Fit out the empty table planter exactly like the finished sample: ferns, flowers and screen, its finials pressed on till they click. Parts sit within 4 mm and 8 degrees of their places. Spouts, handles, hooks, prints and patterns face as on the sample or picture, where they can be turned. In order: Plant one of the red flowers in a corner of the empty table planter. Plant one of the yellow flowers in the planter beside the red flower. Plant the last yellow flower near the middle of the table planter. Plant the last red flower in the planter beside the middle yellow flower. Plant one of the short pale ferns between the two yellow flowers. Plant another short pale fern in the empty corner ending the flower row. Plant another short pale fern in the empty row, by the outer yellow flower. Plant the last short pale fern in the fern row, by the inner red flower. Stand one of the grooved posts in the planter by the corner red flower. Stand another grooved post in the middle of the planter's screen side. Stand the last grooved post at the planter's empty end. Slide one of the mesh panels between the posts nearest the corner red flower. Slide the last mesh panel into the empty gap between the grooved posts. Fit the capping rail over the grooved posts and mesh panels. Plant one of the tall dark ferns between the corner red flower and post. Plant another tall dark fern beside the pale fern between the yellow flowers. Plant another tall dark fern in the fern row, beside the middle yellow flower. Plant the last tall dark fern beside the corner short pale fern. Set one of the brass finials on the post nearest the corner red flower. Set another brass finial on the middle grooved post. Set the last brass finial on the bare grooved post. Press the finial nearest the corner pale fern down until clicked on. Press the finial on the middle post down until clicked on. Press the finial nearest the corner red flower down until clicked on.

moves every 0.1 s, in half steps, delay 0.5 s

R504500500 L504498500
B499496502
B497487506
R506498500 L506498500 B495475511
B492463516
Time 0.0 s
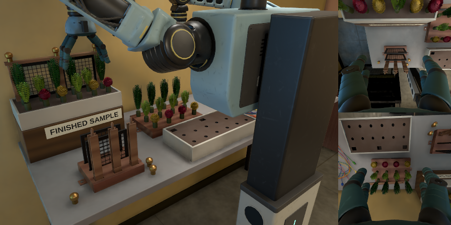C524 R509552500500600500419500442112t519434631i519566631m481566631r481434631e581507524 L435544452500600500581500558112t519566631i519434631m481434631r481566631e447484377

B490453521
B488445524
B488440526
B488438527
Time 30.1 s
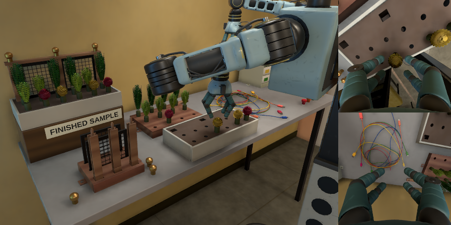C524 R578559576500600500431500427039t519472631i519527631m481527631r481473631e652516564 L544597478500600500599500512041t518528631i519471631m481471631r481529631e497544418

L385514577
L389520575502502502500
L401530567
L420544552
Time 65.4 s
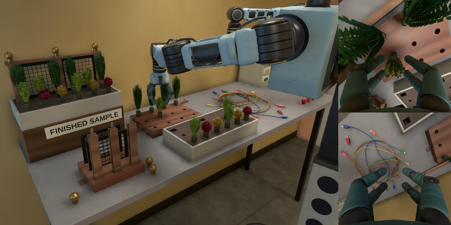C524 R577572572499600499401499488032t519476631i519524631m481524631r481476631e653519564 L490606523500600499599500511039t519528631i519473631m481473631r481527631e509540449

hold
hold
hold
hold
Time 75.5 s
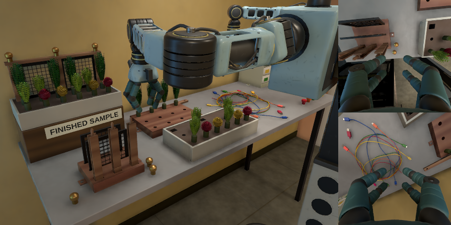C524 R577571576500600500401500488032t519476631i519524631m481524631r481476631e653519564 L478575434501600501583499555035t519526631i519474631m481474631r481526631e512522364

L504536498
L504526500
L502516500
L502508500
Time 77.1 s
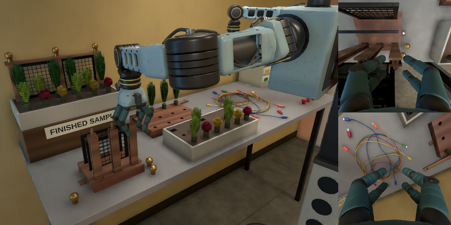C524 R577571576500600500401500488032t519476631i519524631m481524631r481476631e653519564 L473590429501600500581499559035t519526631i519474631m481474631r481526631e512523364

Lt500493500i500510500m500510500r500490500
Lt500498499i500505498m500503499r500496499
L502496500t500493496i500513494m500509496r500491496
L502484500t500487494i500521490m500515492r500485492
L502468500i500520491
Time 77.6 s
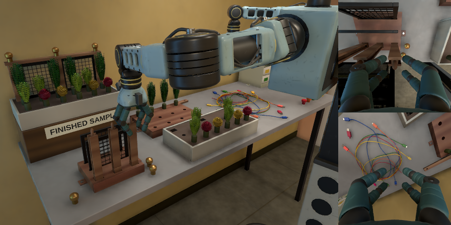C524 R577571576500600500401500488032t519476631i519524631m481524631r481476631e653519564 L474590429500600500580500559022t519519631i519480631m481480631r481520631e512523363

L502454500t500486495i500521491m500511495r500489495
L504446502500502500500
L509440514
L519438529
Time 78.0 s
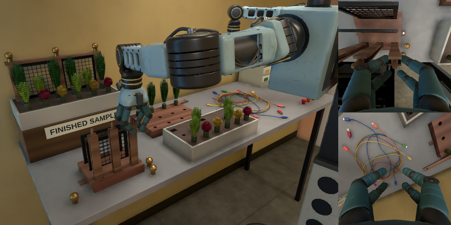C524 R577571576500600500401500488032t519476631i519524631m481524631r481476631e653519564 L474590429500600500580500559019t519517631i519483631m481488629r481511629e512523363

L535446560
L552456590
L565470607
L573478615500498500500e446522581
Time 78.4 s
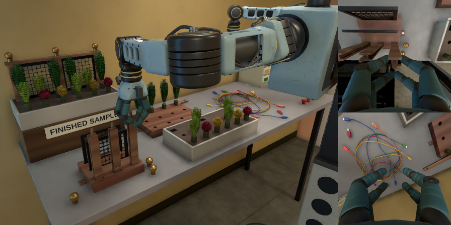C524 R577571576500600500401500488032t519476631i519524631m481524631r481476631e653519564 L474583429500600500581500559017t519516630i519483631m481494626r481506626e512522363

L579484614e448518591
L581486612e452518596
L585486610e457518602
L587488610e463518610
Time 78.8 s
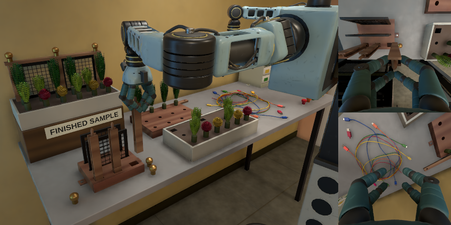C524 R577571576500600500401500488032t519476631i519524631m481524631r481476631e653519564 L480574440500600500581500559017t519516630i519483631m481494626r481506627e507525370

L591488608e469512618
L593488606
L597488600
L601486597
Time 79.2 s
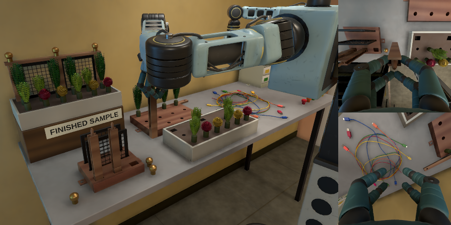C524 R577571576500600500401500488032t519476631i519524631m481524631r481476631e653519564 L492572459500600500580501559017t519516630i519483631m481494626r481506627e498528386

L603486595
L606488591e512480620
L608488589e522476619
L608488585e532472619
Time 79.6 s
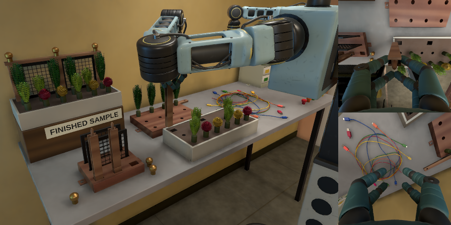C524 R577571576500600500401500488032t519476631i519524631m481524631r481476631e653519564 L507570477500600499580501559017t519516630i519483631m481494626r481506627e494530405

L610488583e541486616
L614488579e549488612
L616488577
L618488573502498500500
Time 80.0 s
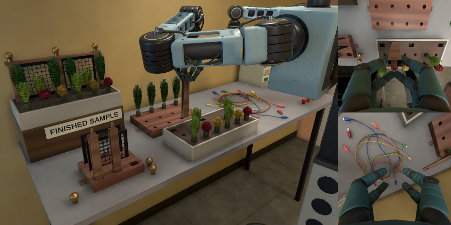C524 R577571576500600500401500488032t519476631i519524631m481524631r481476631e653519564 L524568493500600499580501559017t519516630i519483631m481494626r481506627e496528426

L617492569
L615496563
L601506553
L580514540
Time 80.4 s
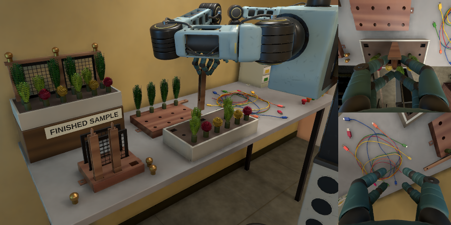C524 R577571576500600500401500488032t519476631i519524631m481524631r481476631e653519564 L542567507500600499580501559017t519516630i519483631m481494626r481506627e504525446

L553522526
L531526515
L514524505
L506518500
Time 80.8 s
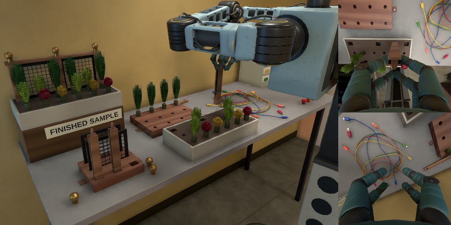C524 R578571577500600500401500488032t519476631i519524631m481524631r481476631e653520564 L561566518499600499580501560017t519516630i519483631m481494626r481506627e516523461

L502510498
hold
L500500496502500500500
hold
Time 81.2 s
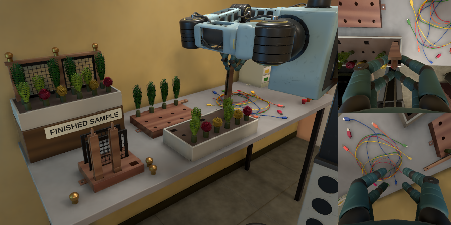C524 R578571576500600500401500488032t519476631i519524631m481524631r481476631e653520564 L570569523499600499580501560017t519516630i519483631m481494626r481506627e522525465

hold
hold
hold
hold
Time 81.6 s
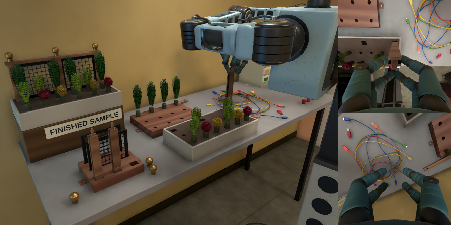C524 R578571576500600500401500488032t519476631i519524631m481524631r481476631e653520564 L571571523500600500580500560017t519516630i519483631m481494626r481506627e522525465

L500500496
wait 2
L498508496
L496518496
L496526494
L498528494
L500524496
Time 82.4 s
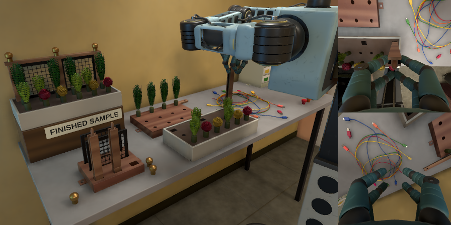C524 R578571576500600500401500488032t519476631i519524631m481524631r481476631e653520564 L571571523500600500580500560017t519516630i519483631m481494626r481506627e521525465

L500520498
L500518498500500500500
L500516496
L500510496
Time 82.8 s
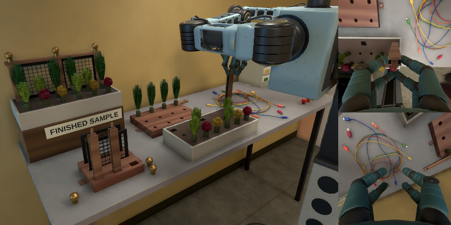C524 R578571576500600500401500488032t519476631i519524631m481524631r481476631e653520564 L570574523500600500580500560017t519516630i519483631m481494626r481506627e521527465

hold
hold
hold
L500510496
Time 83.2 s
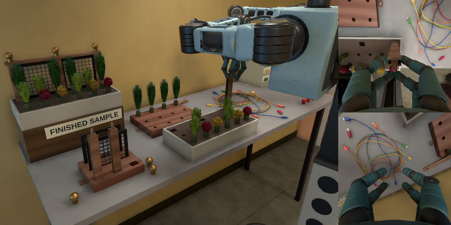C524 R578571576500600500401500488032t519476631i519524631m481524631r481476631e653520564 L570578523500600500580500560017t519516630i519483631m481494626r481506627e521529464

L500522496
L500532496
L500536498
L500534498
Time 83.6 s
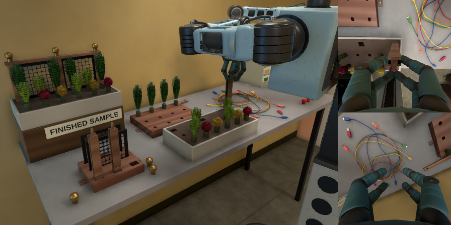C524 R578571576500600500401500488032t519476631i519524631m481524631r481476631e653520564 L570579523500600500580500560017t519516630i519483631m481494626r481506627e521529464

L500530498
L500518496
L500508496
hold
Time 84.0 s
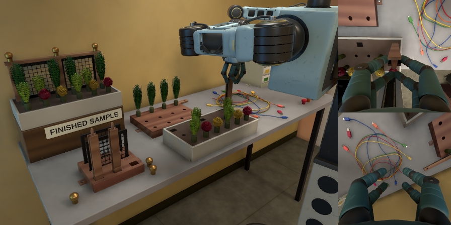C524 R578571576500600500401500488032t519476631i519524631m481524631r481476631e653520564 L570584523500600500580500560017t519516630i519483631m481494626r481506627e521531464

hold
Lt500490497i500517494m500506498r500494498
Lt500497499i500506498m500502499r500498499
Lt500501500i500499500m500499500r500501500
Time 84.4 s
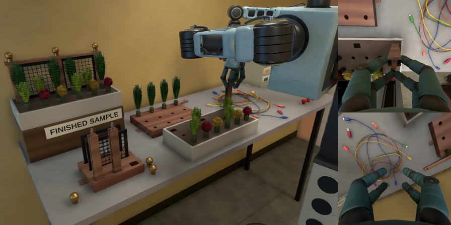C524 R578571576500600500401500488032t519476631i519524631m481524631r481476631e653520564 L570588523500600500580500560017t519516630i519483631m481494626r481506627e521533464

Lt500503500i500497500m500497500r500503500
Lt500505500i500495500m500495500r500505500
Lt500509500i500491500m500487502r500514502
Lt500509500i500493500m500486503r500515503
Lt500504500i500496500m500487503r500513503
Lr500509502
Lt500499501m500495502
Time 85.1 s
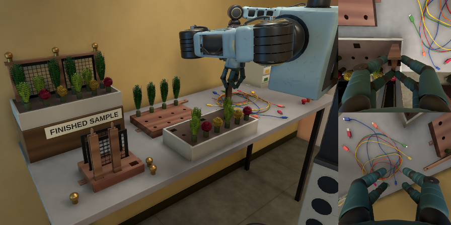C524 R578571576500600500401500488032t519476631i519524631m481524631r481476631e653520564 L570588523500600500580500560023t519519630i519480631m481491627r481508627e521533464

L500496498m500497501r500503501
L500476498
L498452496
L491424486
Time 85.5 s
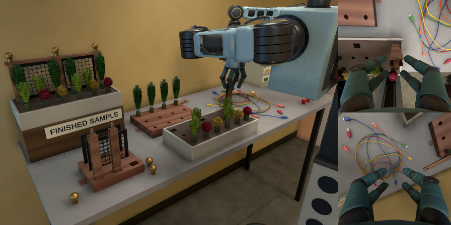C524 R577571576500600500401500488032t519476631i519524631m481524631r481476631e653520564 L570588523500600500580500560037t519527630i519474631m481477630r481523630e521533464

L477406473
L452410450
L429430427
L408458408
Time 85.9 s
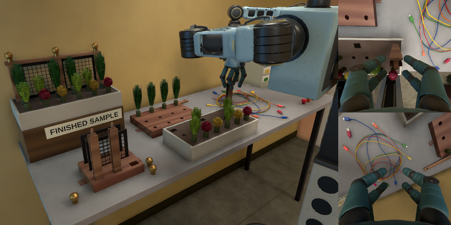C524 R577571576500600500401500488032t519476631i519524631m481524631r481476631e653520564 L570585523500600500580500560036t519526631i519474631m481475631r481526631e521531464

L397480399e419510396
L395494395e427514387
L395502395
L395504395
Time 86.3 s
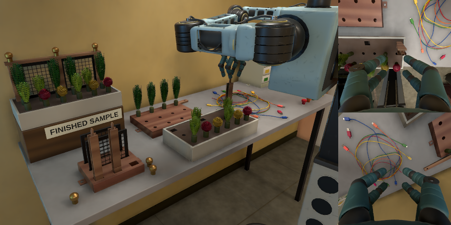C524 R578571577500600500401500488032t519476631i519524631m481524631r481476631e653520564 L564571517500600501580500560036t519526631i519474631m481475631r481526631e514525459

L395504393
L393504393
L393506393
L393506393498502500500
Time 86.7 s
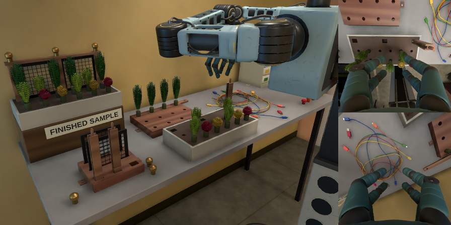C524 R577571576500600500401500488032t519476631i519524631m481524631r481476631e653519564 L546568501500600501580499560036t519526631i519474631m481475631r481526631e501527440

L395506393
L395504393
L395504393
L395504393
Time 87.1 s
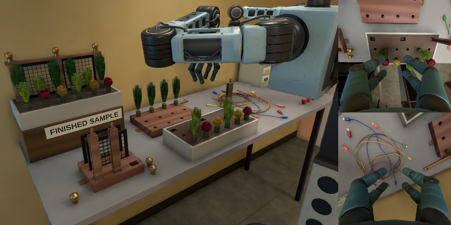C524 R577571576500600500401500488032t519476631i519524631m481524631r481476631e653519564 L529569484500600501580499560036t519526631i519474631m481475631r481526631e494528417

L395504395
L395504395
L395504395
L395504393
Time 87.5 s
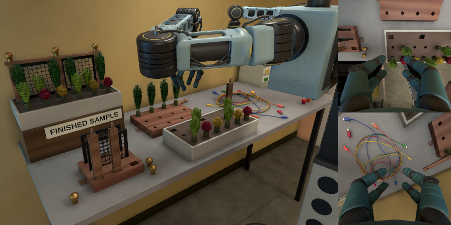C524 R577571576500600500401500488032t519476631i519524631m481524631r481476631e653519564 L511570468500600501580499560036t519526631i519474631m481475631r481526631e496527393

L395504393
L395504395
L395506395
L397512397
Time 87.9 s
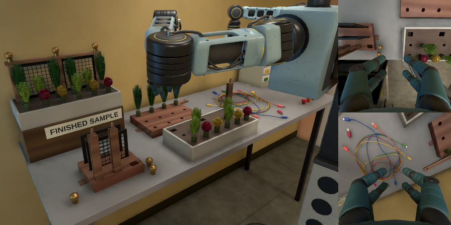C524 R577571576500600500401500488032t519476631i519524631m481524631r481476631e653519564 L494570451501600501580499560036t519526631i519474631m481475631r481526631e503525375

L403520402
L424540423
L447556446
L473568469
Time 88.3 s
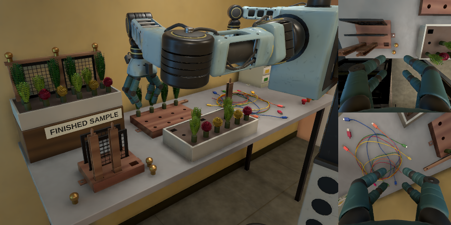C524 R577571576500600500401500488032t519476631i519524631m481524631r481476631e653519564 L476571434501600501580499559036t519526631i519474631m481475631r481526631e510522365

L489568484
L498560494
L502548498
L502534498
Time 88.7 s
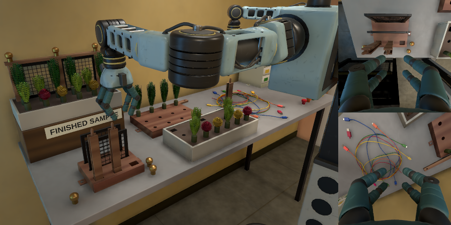C524 R577571576500600500401500488032t519476631i519524631m481524631r481476631e653519564 L463577421501600501580499560036t519526631i519474631m481475631r481526631e513522363

L502524500
hold
hold
hold
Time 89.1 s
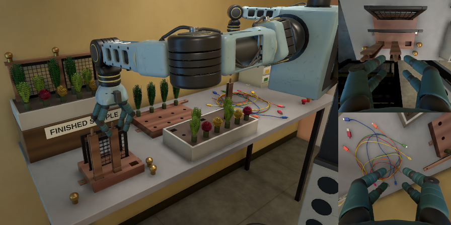C524 R577571576500600500401500488032t519476631i519524631m481524631r481476631e653519564 L461587419500600500580500560036t519526631i519474631m481475631r481526631e512523363

hold
hold
hold
L504498500
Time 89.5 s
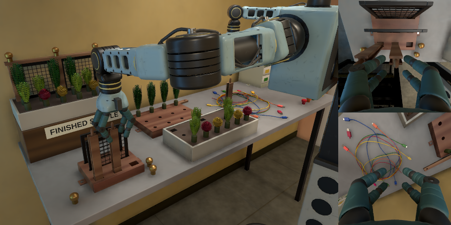C524 R577571576500600500401500488032t519476631i519524631m481524631r481476631e653519564 L461590419500600500580500560036t519526631i519474631m481475631r481526631e512523363

L506498502
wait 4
Lt500487500i500512500m500511500r500488500
hold
Lt500488499i500512500m500512500r500488500
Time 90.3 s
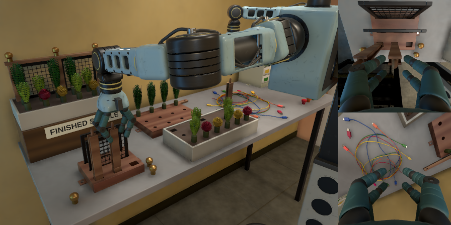C524 R577571576500600500401500488032t519476631i519524631m481524631r481476631e653519564 L461590419500600500580500560036t519526631i519474631m481475631r481526631e512523363

Lt500497498i500505498m500504498r500496498
Lt500493496i500513494m500509496r500491495
L502496500t500488494i500521490m500514492r500485492
L502480500t500487494m500514493
L502460500t500488496i500518493m500508497r500492497
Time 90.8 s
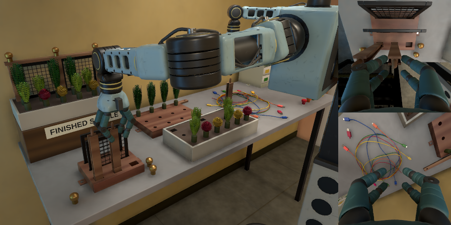C524 R577571576500600500401500488032t519476631i519524631m481524631r481476631e653519564 L461590419500600500580500560020t519517632i519481632m481483631r481517631e512523363

L504438500t500493498i500511496m500499501r500501501
L504420500t500494499i500509497m500497502r500503502
L504398500t500492498i500511497m500500501r500500501
L504382502t500490497i500514495m500503499r500497499
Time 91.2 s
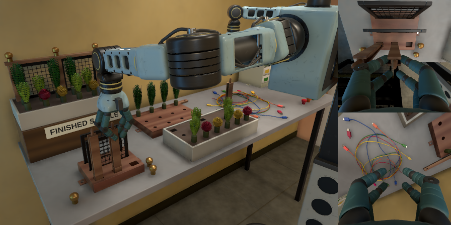C524 R577571576500600500401500488032t519476631i519524631m481524631r481476631e653519564 L461590419500600500580500560018t519516630i519482631m481493627r481506626e512523363

L511376512t500489496i500516494m500506498r500495498
L519380525t500488496i500519493m500507497r500493497
L538404552t500487495i500521491m500508496r500492496
L558432577i500522491m500508496r500491496
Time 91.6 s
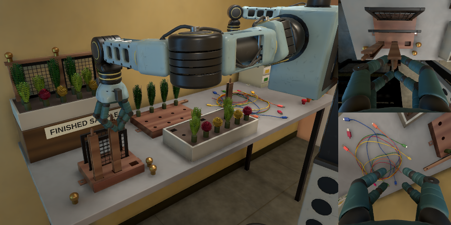C524 R577571576500600500401500488032t519476631i519524631m481524631r481476631e653519564 L461580419500600500580500560018t519517631i519482631m481492628r481507627e513522362

L575466597e464504546
Re498496498 L583488606e464502550
Re498496498 L589504608e462502554
L591512608
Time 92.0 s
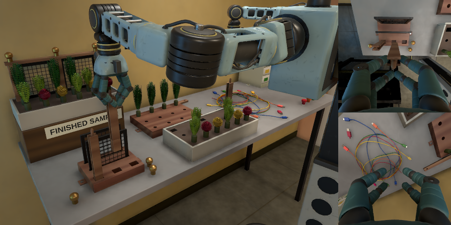C524 R577571576500600500401500488032t519476631i519524631m481524631r481476631e653519564 L463560422500600501580500560017t519516631i519482631m481494627r481506627e511521365

L593514606
L595514604
L597514602
L599514599
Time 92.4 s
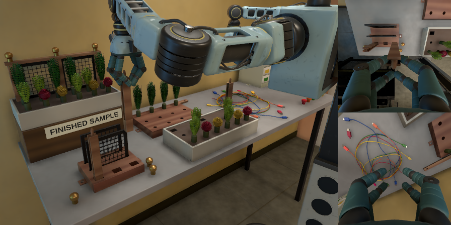C524 R577571576500600500401500488032t519476631i519524631m481524631r481476631e653519564 L474554438500600500580500560017t519515631i519482631m481494627r481505627e505522372

L601514599
L603514597e475504605
L605514595
L606514593
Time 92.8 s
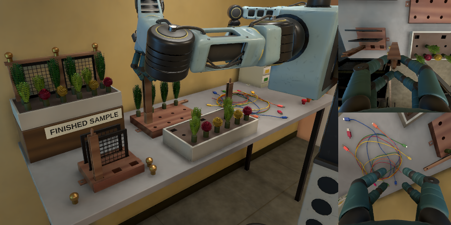C524 R577571576500600500401500488032t519476631i519524631m481524631r481476631e653519564 L489557455499600500580501560017t519515631i519482631m481494627r481505627e499523384

L608514591e495492616
L608516589e503486616
L608518583e514486617
L604522579e519496611
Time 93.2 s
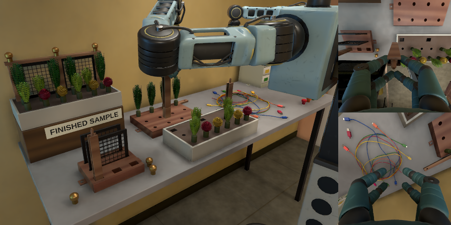C524 R577571576500600500401500488032t519476631i519524631m481524631r481476631e653519564 L505559471500600499580501560017t519515631i519482631m481494627r481505627e494524401

L589528566502498498500e522502595
L572534551
L548534532
L529532517
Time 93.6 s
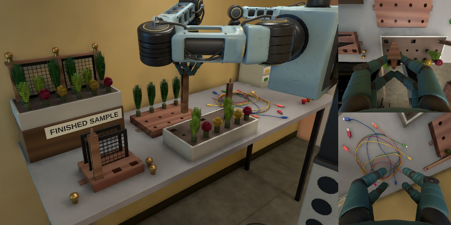C524 R577571576500600500401500488032t519476631i519524631m481524631r481476631e653518564 L523562487500600499580501560017t519515631i519482631m481494627r481505627e495523420

L514526505
L506520502t500489496i500519492m500505497r500495497
Lt500494498i500512496m500499500r500501500
L500504498t500495498i500510496m500497501r500503501
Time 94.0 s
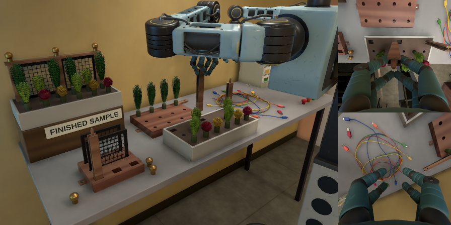C524 R578571577500600500401500488032t519476631i519524631m481524631r481476631e653519564 L537566498500600499580501560017t519515631i519482631m481494627r481505627e498523434

hold
hold
hold
hold
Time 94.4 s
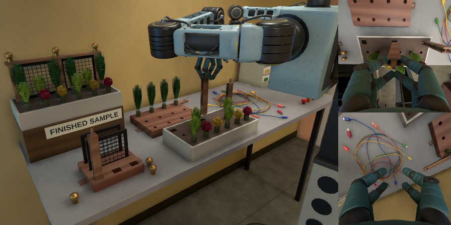C524 R577571576500600500401500488032t519476631i519524631m481524631r481476631e653519564 L539571499500600500580500560017t519516631i519482631m481493627r481506627e499525435

L500500496
L498500494
hold
hold
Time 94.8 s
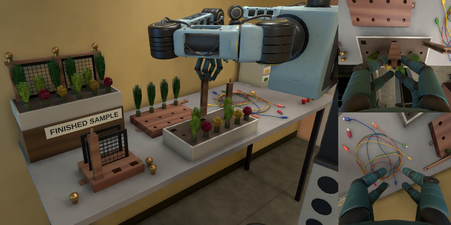C524 R577571576500600500401500488032t519476631i519524631m481524631r481476631e653519564 L539571499501600500580500560018t519517631i519482631m481491628r481508628e499525435

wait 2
L500508500
L500518500500500502500
L500526500
L500526500
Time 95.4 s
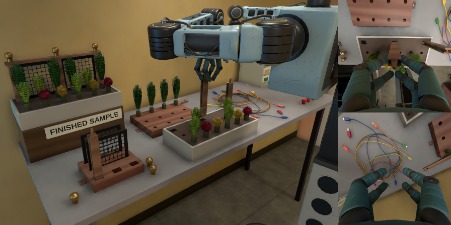C524 R577571576500600500401500488032t519476631i519524631m481524631r481476631e653519564 L539571499501600500580500560018t519517631i519482631m481491628r481508628e498525435

L500524500
L500520498
L500518498
L500516496
hold
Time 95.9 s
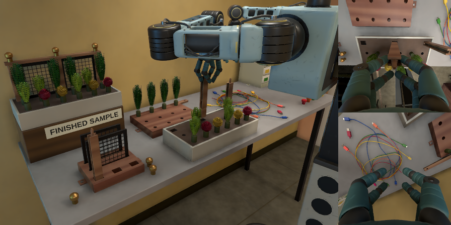C524 R577571576500600500401500488032t519476631i519524631m481524631r481476631e653519564 L539574499500600500580500560018t519517631i519482631m481491628r481508628e499527435

hold
hold
hold
L502510498
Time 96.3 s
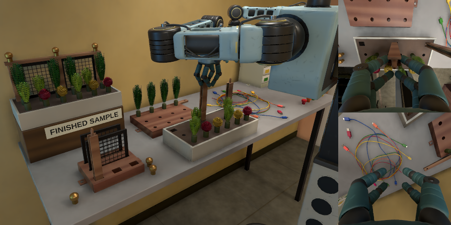C524 R577571576500600500401500488032t519476631i519524631m481524631r481476631e653519564 L539578500500600500580500560018t519517631i519482631m481491628r481508628e499528435

L502522498
L500532498
L500536498
L500534496
L500530496
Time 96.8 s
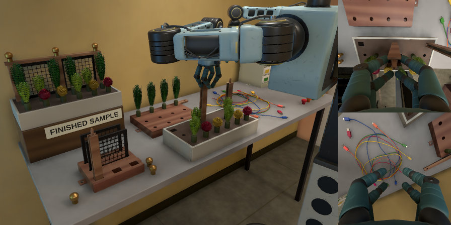C524 R577571576500600500401500488032t519476631i519524631m481524631r481476631e653519564 L539579500500600500580500560018t519517631i519482631m481491628r481508628e499529435

L500518496
hold
hold
hold
